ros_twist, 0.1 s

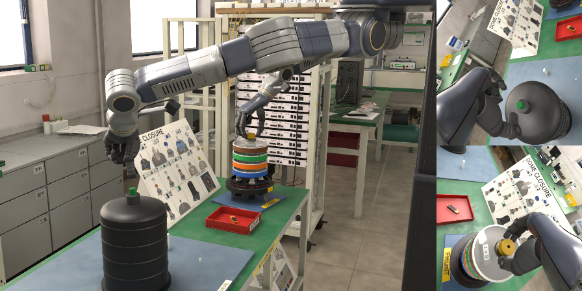R 477 -142 246, 0 -1 -100, 72 69 -1, 35, tips 15 22 124, 24 71 125, 6 72 126, -10 40 66, -21 39 59. L 510 508 278, 0 0 -100, -64 77 0, 30, tips 16 -16 107, 16 -78 107, 7 -44 74, -10 -40 66, -21 -39 59. Base. Camera -111 1341 611, 42 -87 -25, -90 -44 0

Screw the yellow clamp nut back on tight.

right_twist: {linear: {x: 0.005, y: 0.008, z: 0.007}, angular: {x: -0.09, y: 0.02, z: 0.97}}
right_gripper: {position: 0.034}
right_thumb: {thumb_x: 0.000, thumb_y: 0.000, thumb_z: 0.000}
right_index: {index_x: 0.000, index_y: 0.000, index_z: 0.000}
right_middle: {middle_x: 0.000, middle_y: 0.000, middle_z: 0.000}
right_ring: {ring_x: 0.000, ring_y: 0.000, ring_z: 0.000}
right_little: {little_x: 0.000, little_y: 0.000, little_z: 0.000}
left_twist: {linear: {x: 0.000, y: 0.000, z: 0.000}, angular: {x: 0.00, y: 0.00, z: 0.00}}
left_gripper: {position: 0.030}
left_thumb: {thumb_x: 0.000, thumb_y: 0.000, thumb_z: 0.000}
left_index: {index_x: 0.000, index_y: 0.000, index_z: 0.000}
left_middle: {middle_x: 0.000, middle_y: 0.000, middle_z: 0.000}
left_ring: {ring_x: 0.000, ring_y: 0.000, ring_z: 0.000}
left_little: {little_x: 0.000, little_y: 0.000, little_z: 0.000}
cmd_vel: {linear: {x: 0.000, y: 0.000}, angular: {z: 0.00}}
